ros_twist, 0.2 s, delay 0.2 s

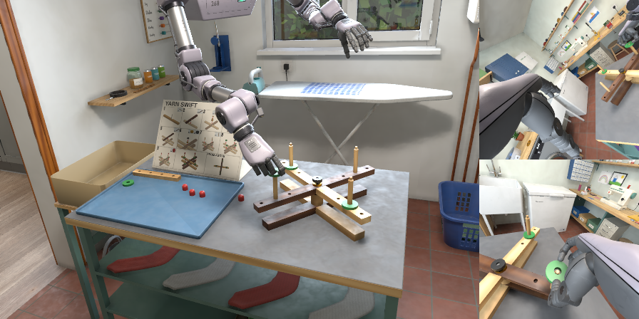R 589 -233 178, 5 40 -92, 97 -24 -5, 22, tips 15 21 108, 23 72 109, 5 44 67, -12 41 60, -27 39 54. L 419 318 436, 42 2 -91, -80 47 -36, 96, tips 15 12 123, 26 -105 124, 5 -106 125, -16 -106 122, -40 -102 103. Base. Camera 1383 -899 691, -75 52 -41, 59 81 -7

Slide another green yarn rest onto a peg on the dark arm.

right_twist: {linear: {x: -0.002, y: 0.000, z: -0.002}, angular: {x: 0.00, y: 0.00, z: 0.00}}
right_gripper: {position: 0.007}
right_thumb: {thumb_x: 0.000, thumb_y: 0.000, thumb_z: 0.000}
right_index: {index_x: 0.000, index_y: 0.000, index_z: 0.000}
right_middle: {middle_x: 0.000, middle_y: 0.000, middle_z: 0.000}
right_ring: {ring_x: 0.000, ring_y: 0.000, ring_z: 0.000}
right_little: {little_x: 0.000, little_y: 0.000, little_z: 0.000}
left_twist: {linear: {x: 0.000, y: 0.000, z: 0.000}, angular: {x: 0.00, y: 0.00, z: 0.00}}
left_gripper: {position: 0.096}
left_thumb: {thumb_x: 0.000, thumb_y: 0.000, thumb_z: 0.000}
left_index: {index_x: 0.000, index_y: 0.000, index_z: 0.000}
left_middle: {middle_x: 0.000, middle_y: 0.000, middle_z: 0.000}
left_ring: {ring_x: 0.000, ring_y: 0.000, ring_z: 0.000}
left_little: {little_x: 0.000, little_y: 0.000, little_z: 0.000}
cmd_vel: {linear: {x: 0.000, y: 0.000}, angular: {z: 0.00}}
